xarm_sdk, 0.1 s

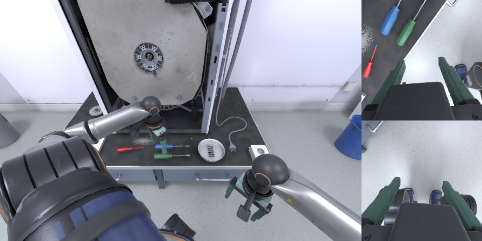R 345 39 222, 0 0 -100, 0 -100 0, 80. L 319 412 203, 3 0 -100, -5 -100 0, 63. Head 45 44. Camera 98 58 752, 51 51 -69, 71 -71 0
right.set_servo_cartesian([345.3, 38.6, 222.2, 180.0, 0.0, 0.0])
right.set_gripper_position(850)
left.set_servo_cartesian([318.9, 411.9, 203.1, 179.9, -1.6, -2.9])
left.set_gripper_position(670)
head.move(45.0, 44.0)

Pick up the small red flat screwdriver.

right.set_servo_cartesian([345.3, 38.6, 222.2, 179.9, 0.0, 0.0])
left.set_servo_cartesian([300.6, 454.9, 191.1, 180.5, -4.1, -7.7])
left.set_gripper_position(446)
